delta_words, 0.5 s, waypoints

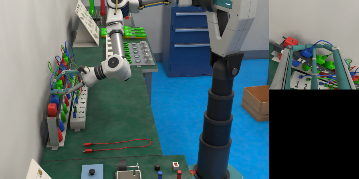R -341 658 1285, -92 38 2, -4 -14 99, 6, tips 0 -14 198, 6 3 197, -5 4 198. Base. Camera 863, 0 45 89, 100 0 0

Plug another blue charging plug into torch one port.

R right 5 down 4 away 1 tipright 2 open 15t500529487i488481492m510478491 B500500500
